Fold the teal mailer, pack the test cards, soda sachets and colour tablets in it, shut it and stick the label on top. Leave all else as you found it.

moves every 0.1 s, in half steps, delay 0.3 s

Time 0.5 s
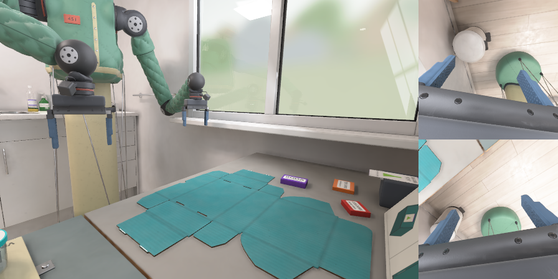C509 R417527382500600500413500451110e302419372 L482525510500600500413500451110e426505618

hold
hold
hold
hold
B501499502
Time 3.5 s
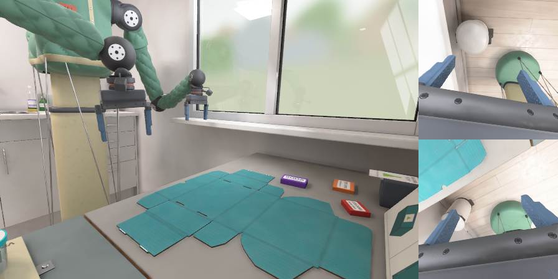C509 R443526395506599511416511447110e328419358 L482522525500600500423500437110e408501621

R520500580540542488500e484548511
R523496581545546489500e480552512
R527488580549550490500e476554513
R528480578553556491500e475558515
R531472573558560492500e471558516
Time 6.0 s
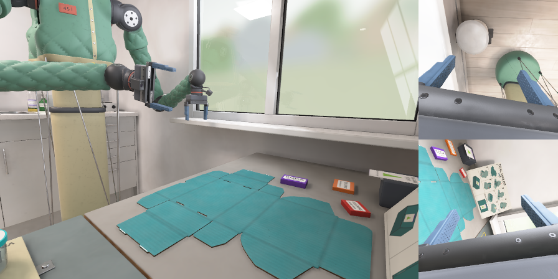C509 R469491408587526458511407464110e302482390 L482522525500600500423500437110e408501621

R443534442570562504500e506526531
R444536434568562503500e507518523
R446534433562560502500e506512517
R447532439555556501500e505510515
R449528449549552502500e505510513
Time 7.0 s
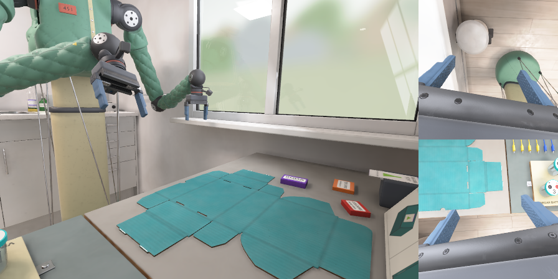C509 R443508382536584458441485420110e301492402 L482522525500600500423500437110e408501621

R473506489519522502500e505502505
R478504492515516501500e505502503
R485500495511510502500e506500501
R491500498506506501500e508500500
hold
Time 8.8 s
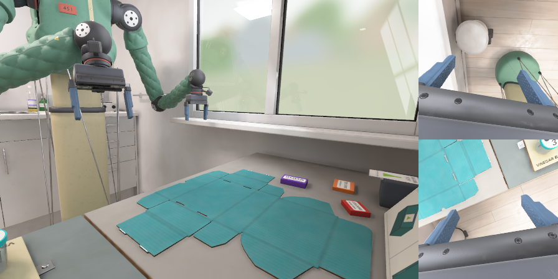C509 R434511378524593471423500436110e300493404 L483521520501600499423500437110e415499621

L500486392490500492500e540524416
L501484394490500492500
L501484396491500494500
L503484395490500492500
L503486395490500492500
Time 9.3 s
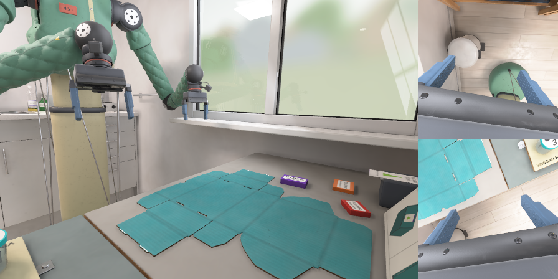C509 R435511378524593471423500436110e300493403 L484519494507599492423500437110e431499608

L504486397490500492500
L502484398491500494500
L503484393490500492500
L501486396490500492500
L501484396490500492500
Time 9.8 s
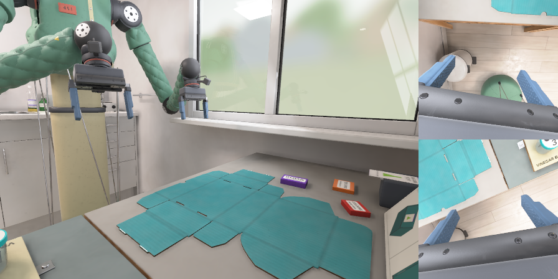C509 R435511378524593471423500436110e300493404 L485516466514598484423500436110e436504585

L502484400490500492500
L502484400490500492500
L501486404491500494500
L501488416493500493500
L501488433495500495500
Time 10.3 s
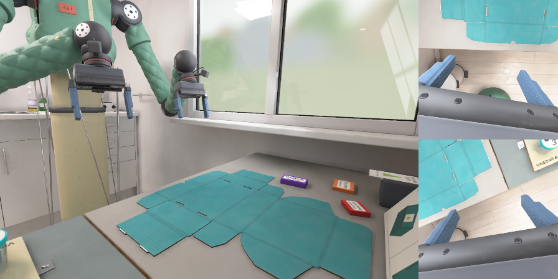C509 R435511378524593471423500436110e300493404 L486513439520595476423500436110e439506562

L498490462495500497500
L498494488
hold
hold
hold
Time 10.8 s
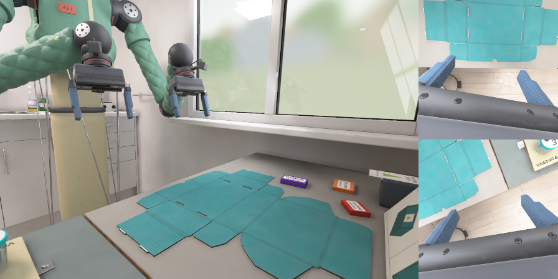C509 R435511378524593471423500436110e300493404 L486511421524593471423500436110e439505550

hold
L498496500
hold
hold
hold
B501500501
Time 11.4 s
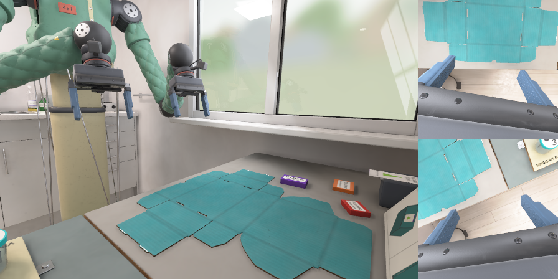C509 R435511378524593471423500436110e300493404 L486511421524593471423500436110e439505551

B504499502
B509499504
B514498506
B518498508
B522497510
B526497512
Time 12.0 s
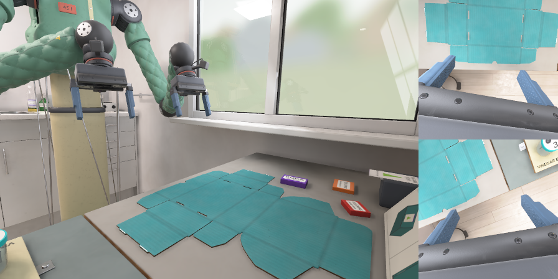C509 R438511377524593472424500436110e303493400 L489510421524593471424500435110e441505549

B529497513
B532496514
B534496515
B534496516
B535496516
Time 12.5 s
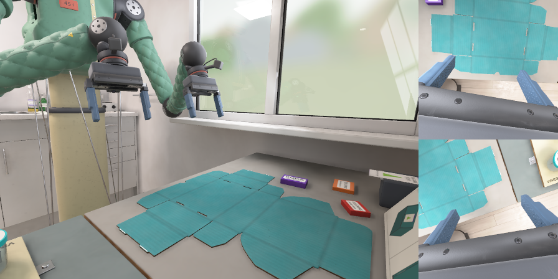C509 R453511370526593473426500432110e317493388 L502510416526593472426500432110e448505542

B536495516
B536496516
B535496516
B533496515
B530496514
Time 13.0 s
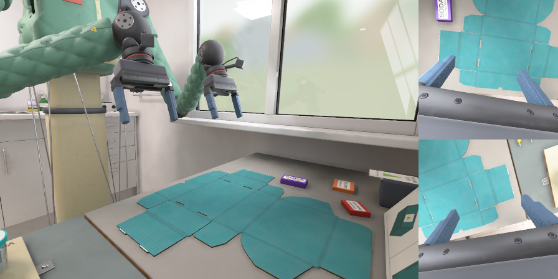C509 R472511362527593474431500428110e335493372 L519510411527593474431500428110e457505534

B527497512
B524497511
B519497509
B516498507
B511499505
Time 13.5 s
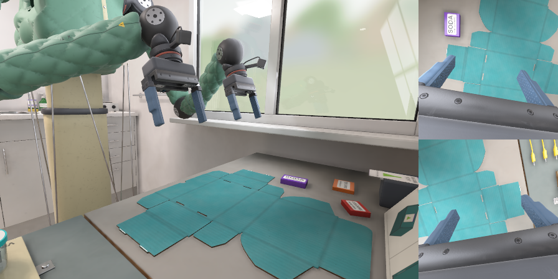C509 R489511357528593476434500425110e351493360 L533511408528593475434500425110e466505528

B506499503
hold
hold
hold
hold
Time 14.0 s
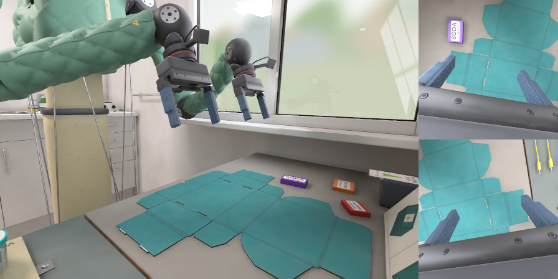C509 R494511355529593476435500424110e357493356 L538511407529593476435500424110e468505526

hold
hold
Le485508477
Le463518461
Le451520451
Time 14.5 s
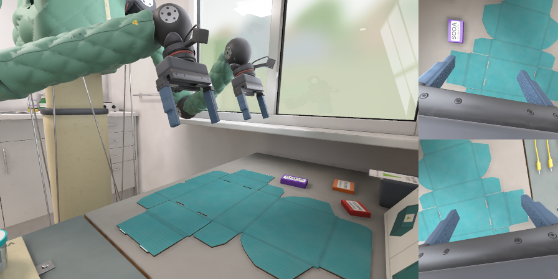C509 R494511355529593476435500424110e357493356 L538511407529593476435500424110e468505526

Le450518447
Le452516446
Le454514444
Le466508454
hold
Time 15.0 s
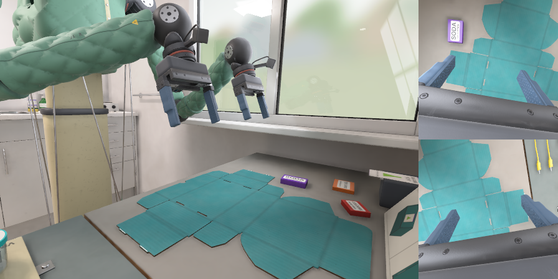C509 R494511355529593476435500424110e357493356 L537510407528593475435500424110e456510516

hold
hold
R508522490502500502460 L514524497502500502460
R518550478503500505460 L528552488505500505460
R528574468506500507460 L539574482506500507460
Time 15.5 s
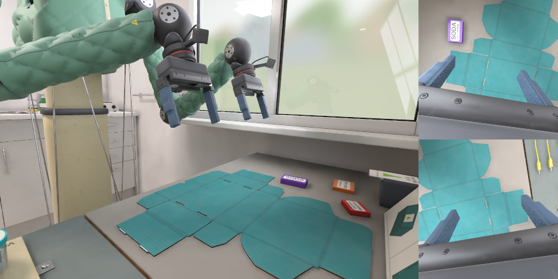C509 R494511355529593476435500424110e357493356 L537511407529593476435500424110e450512511

R533582463508500509460 L545580479506500509460
R532586459508500509460 L547586480508498509460
R531584461506498509460 L545584481508498509460
R529586463506498509460 L545586483506500509460
R529582463506500507471 L545582481506500507476
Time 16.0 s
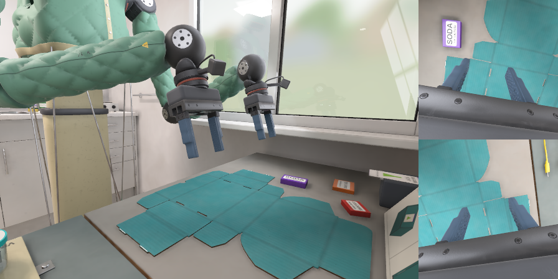C509 R501530347522596481435500424048e363493359 L548529402523596481436500423042e456509506

R531582463506500507500e565480509 L543584481507500507500
R528580466507500507500 L539580482507500507500
R523578471506500507500 L532578487506500507500
R514570481506500507500 L523570491506500507500
R505552493 L509552496
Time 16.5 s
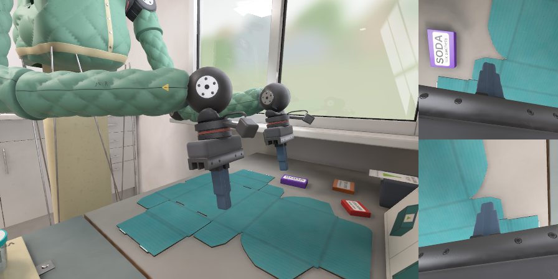C509 R510553337515598488436500423000e376490361 L560553397515598488436500423000e464504496

R498536498502500502500 L500538502503500504500
R486518509 L486518511
R473502520 L475502519
R459500531 L461502530
R451500539500500502500 L451502539
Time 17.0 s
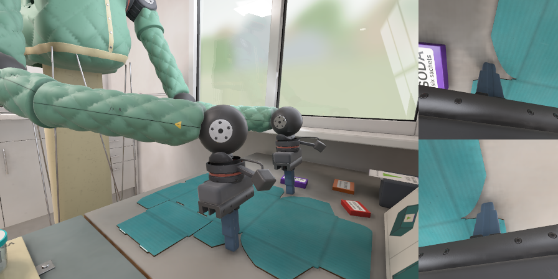C509 R511566335511599491436500423000e382489364 L562566396511599491436500423000e467501492

R450500543 L446502544
R446500544e458518502 L444502544
R446500544 L444502544
R447500541 L445502542
R448500543 L446502544
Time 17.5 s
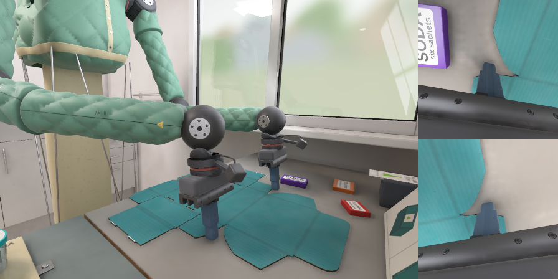C509 R500566344511599491436500423000e369495365 L551566405511599491436500423000e458508503

R449500541 L448502543
R456500535 L455502538
R463500530 L461502530
R472500522 L470502524
R481498516504500499500 L479496517
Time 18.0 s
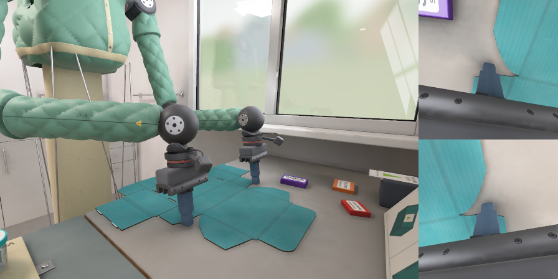C509 R487566354511599491436500423000e355500367 L539566416512599490436500423000e447513515

R493480514514498497500 L486470509498500498500
R503462514526496497500 L486444503491498496500
R511452522534496495500 L463442510486498493500
R510460537536496495500 L429462523484498491500
R508472551534496495500 L406486531484498491500
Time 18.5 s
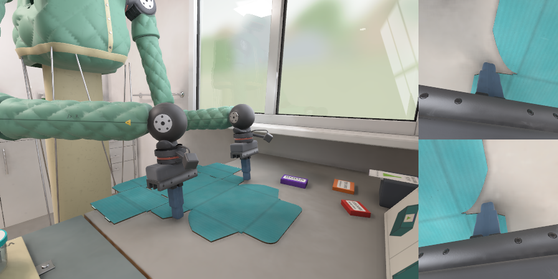C509 R484563359512599500437508423000e351501368 L534561419513598488436499423000e442515520

R509484555534494495500e517506515 L403498534484498491500
R510498557534494495500e518506519 L403506536483498489500
R508512551534496495500 L405506534483498489500
R506524538531496494500 L406506531484498491500
R502532522527496494500 L405506534484498491500
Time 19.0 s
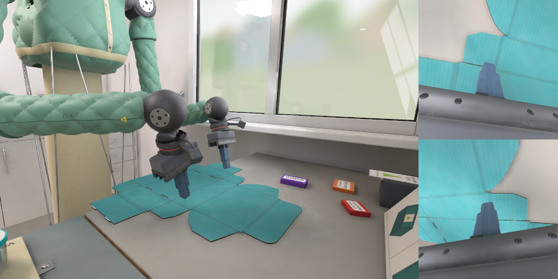C509 R486557371516594531441534427000e352503371 L512557427521594474437493422000e419518537

R500532510518498496500 L403506534484498491500
R499526504 L405504534484498491500
R498516498500500500500 L405504534484498491500e397472556
L403506536484498491500
L405506534484498491500
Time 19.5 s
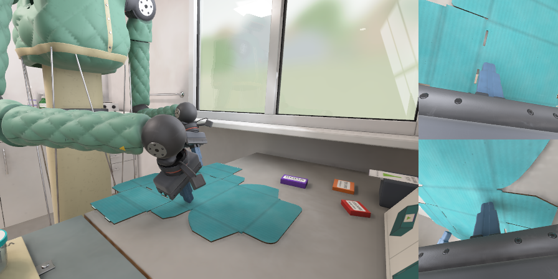C509 R487565377519585549445551434000e354505376 L487559436530587461438487423000e391514556

L407508533483498489500
L413522532483498489500
L422538528484498491500
L458556513486498491500
L487568498486498493500
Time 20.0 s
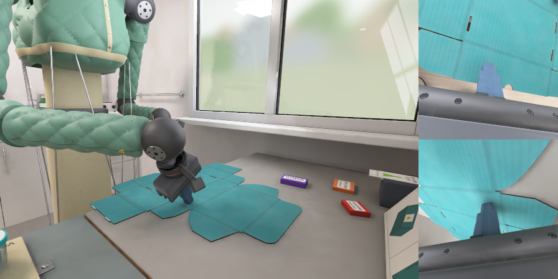C509 R487565377519585550445551434000e355505376 L462562445538578450438481424000e365503571

L515552485489498494500
L525530481491500496500
L518512486495500497500
hold
hold
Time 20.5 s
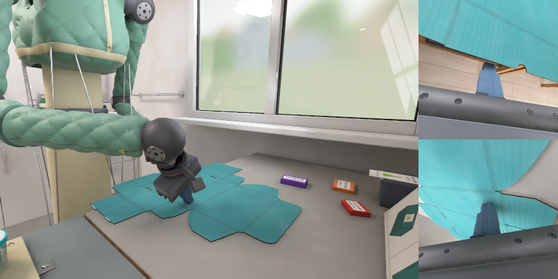C509 R488565377519585550445551434000e355505376 L460575444543569442438476425000e362502571

hold
L498482500
L498462498500500502500
L498430498503502504500
L500406498505502505500
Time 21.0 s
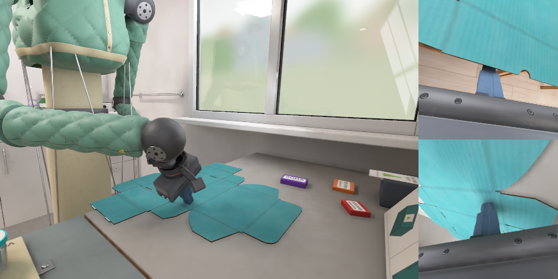C509 R488565377519585550445551434000e355505376 L460575444543569442438476426000e362502571

L507394494505502505500
L516396487503502505500
L525398481503502505500
L531406473505502505500
L538410468505502505500
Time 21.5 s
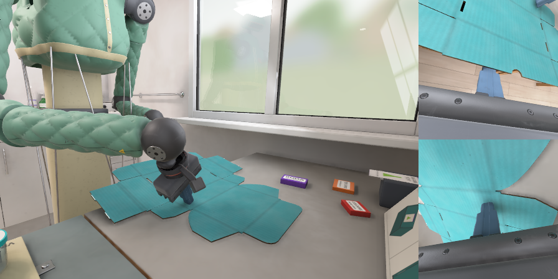C509 R488565377519585550445551434000e355505376 L462552442540572443438476426000e363502572

L545414462505502505500
L550422457506502507500
L550432457503502505500
L535456472
L509486494
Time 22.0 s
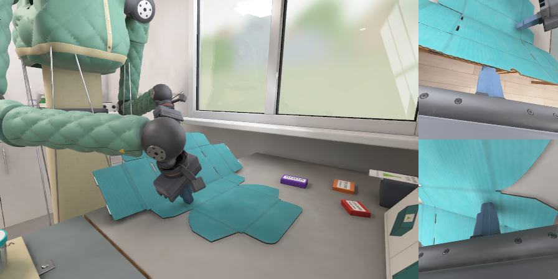C509 R488565377519585550445551434000e355505376 L472530433535577447438476426000e377510560

L475522519
L453550538497498496500
R496506501 L448568543494498493500
L451578541494498493500
L460582533494498493500
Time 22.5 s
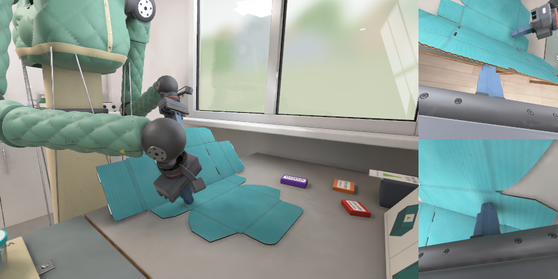C509 R488565377519585550445551434000e355505376 L472530433534577447438476426000e377510560

R498502498 L463590530494498493500
R501476496498502502500 L472588524495498495500
R508444490498506502500 L476576521495498497500
R524416479498514502500 L462540536
R539412470498522502524 L450498553500500498500
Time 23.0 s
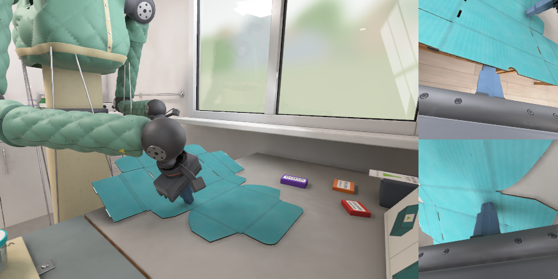C509 R488564377519585549444550434000e355505376 L462552442539572444438476426000e364502572

R559428459498528502500 L466452554504500501500
R575450448498530502540 L497426544511502506500
R586468440498530502540 L539428529518502511500
R589478437498530502540 L569448521523504512510
R591478435498530500526 L592474512523504514500
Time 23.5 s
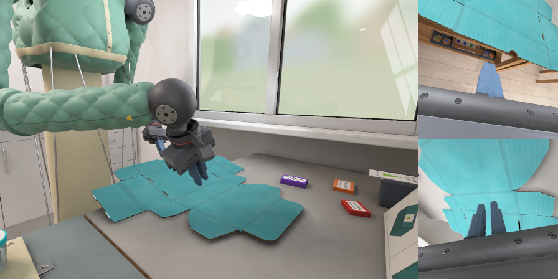C509 R500545367526586544431549446032e364501373 L455549453539574445438477425000e357494582

R585480438496528501532 L597496507523502514518
R578478441496526501500 L599506506525502513500
R567478448498522500513 L597508505525504513508
R555480458 L599506506525504513500
R540484467 L599506504525502513509
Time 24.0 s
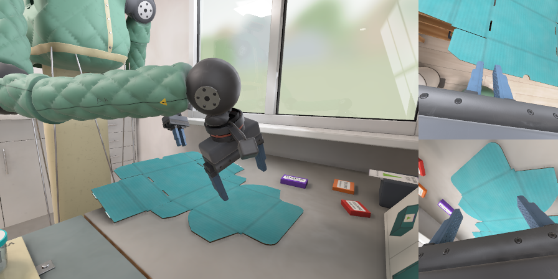C509 R523541350535587535419546465103e384492371 L477544456528588462438486423018e383506576

R521490483 L597506505523502514500
L599506504523502514509
R496496499 L597514505523504512500
L588524501520504510500
L563544497514502507500
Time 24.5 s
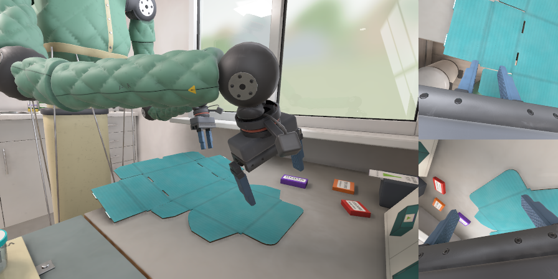C509 R533538343536587533417546469110e394486369 L504547457516597481437495423044e415513564

L536560495
L517562494
R496496501 L505550497
L500534498
L498526498
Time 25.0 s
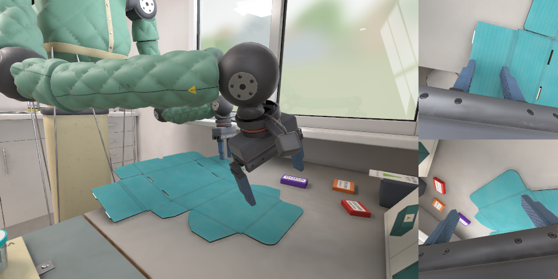C509 R533538343536587533417546469110e393486369 L519559456510599491436500424044e430513556

L498520498
L498518498
L498514498
hold
hold
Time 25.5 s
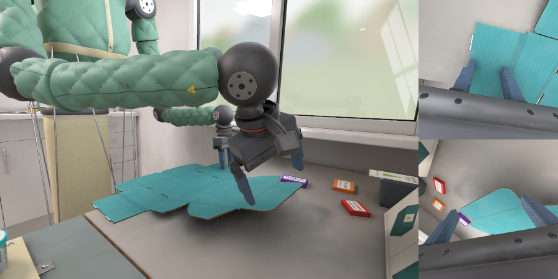C509 R533538343536587533417546469110e394486369 L520566456510599491436500424044e430514555

hold
hold
R495536495500504500500
R494574493500508500500
R498584498502506498500
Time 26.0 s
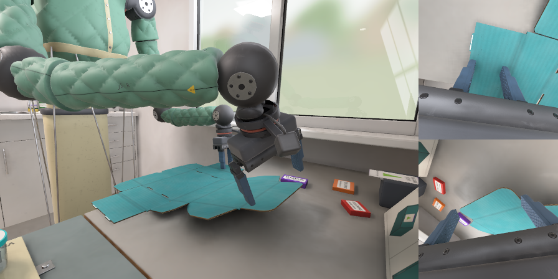C509 R533538343536587533417546469110e394485369 L520566456510599491436500424044e430514555

R507558507507502493500
R519528523516500487500
R528496537523500481500
R524462536525502485500
R508442527525506493500
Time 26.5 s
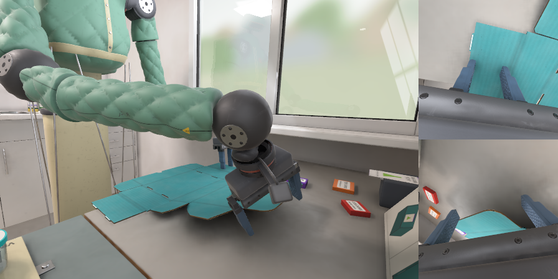C509 R534555344541583537418552475110e397486374 L520566456510599491436500424044e430514555

R492424522522510508500e497498495 L498514498
R482414530519512521500e494498491 L498514498
R471412539516512527500e493504495
R460414545514512530500
R449422549513512526500
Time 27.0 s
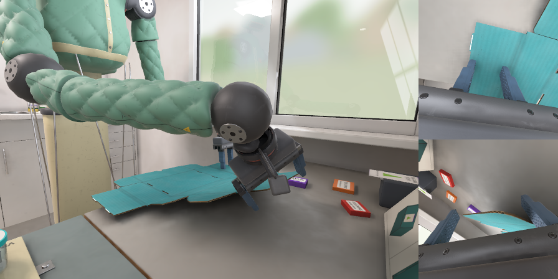C509 R536540352545574549417556491110e396488375 L520566456510599491436500423044e430514555

R439426553513512524500
R428442557515512523500
R424452560515512525500 L498514498500500498500
R419468565513512526500
R416482568511510524500
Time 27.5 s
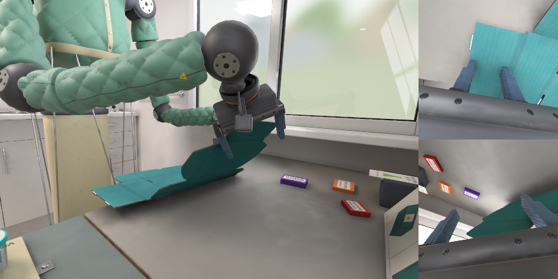C509 R523520365533577554407535507110e387495379 L520566456510599491436500423044e430514555

R421512561510502518500
R428540549509496513500
R446568525
R457586509500502500500
R460592502496506493500
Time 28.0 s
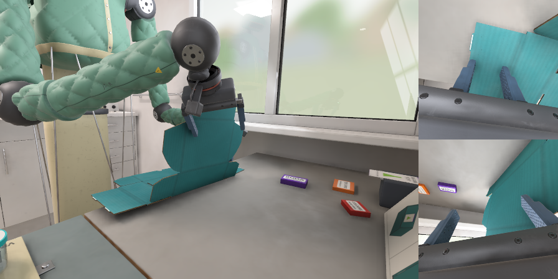C509 R503520381522577560402517514110e374504387 L520566456510599491436500423044e430514555

R456590503492510489500
R454580505489514486500
R455572507485516485500
R459562508484518481500
R467552507484518481500
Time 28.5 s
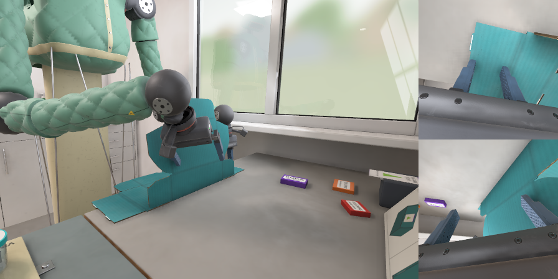C509 R492542383530578555405523520110e357511394 L520566456510599492436500424044e430514555

R478534504487514486500
hold
R507504496500496502500
R520498490508488509500
R531494483511484512500
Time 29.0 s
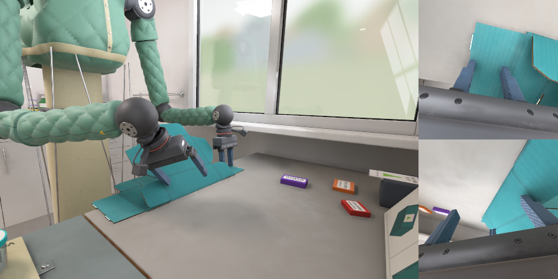C509 R485552384545579542411536528108e342516403 L520566456511599491436500424044e430514554

R537490480513482514500
R538492478514480518500
R538498474514482518500
R534494456510488510500
R525488444
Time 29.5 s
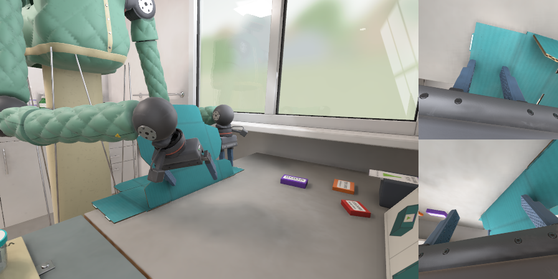C509 R493552380528578556404521518110e359510393 L520566456510599492436500424044e430514554

R512488459
R503492483
hold
hold
hold
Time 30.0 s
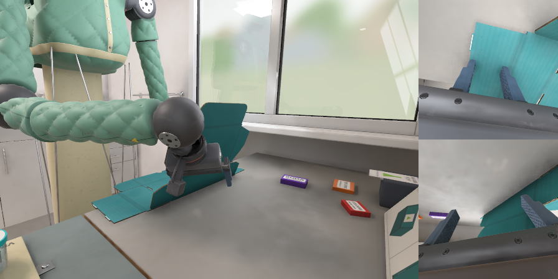C509 R498550371521576561402516514110e370505385 L520566456510599492436500424044e430514555

hold
R500498500
R500500500
hold
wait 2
R485498478498498498476
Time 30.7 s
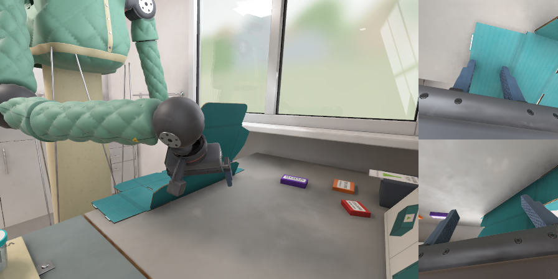C509 R499551371522576561402516514110e370505385 L520566456510599492436500424044e430514555

R473498459497496495460
R466500452491490486460
R467502460487484478460 L498514498
R467504466487480476468
R465506470487480476464
R463510477485480475500
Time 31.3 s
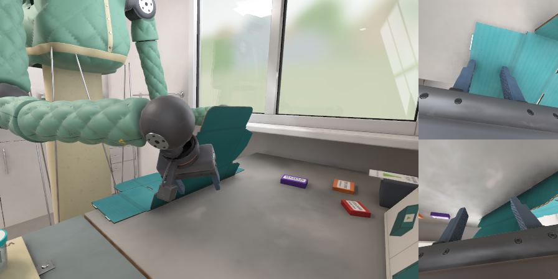C509 R493551363524578558403523508059e364505381 L520566456510599492436500424044e430514555

R461510479485480475484
R460512484485480475500e450502484
R458514486485480475500
R459514488487480476500
R459516488487480476500
